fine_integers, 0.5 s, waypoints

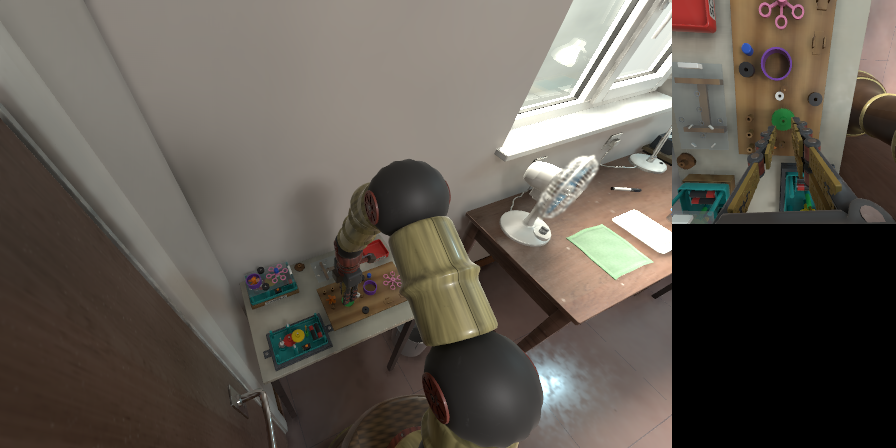R 539 56 70, -1 0 -100, -95 -31 1, 24. Camera 57 178 978, 66 -12 -74, -17 -99 0
53906,5573,7010,25429,-18399,-142,2449

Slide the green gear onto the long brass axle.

54332,4774,6312,25426,-18373,-61,2448
